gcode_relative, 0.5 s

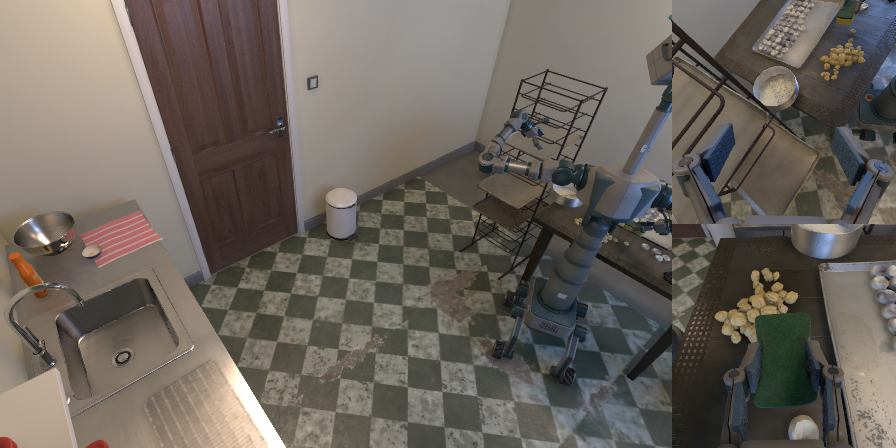R 284 -245 848, 34 74 -58, 91 -42 1, 45. L 384 345 1161, 30 -69 -66, -95 -13 -30, 96. Base. Camera -1864 485 2256, 67 34 -66, 45 -89 0

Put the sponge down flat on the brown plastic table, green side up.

T1 G91 G1 X0.0 Y0.0 Z0.0 A0.0 B0.0 C0.0 S42.6
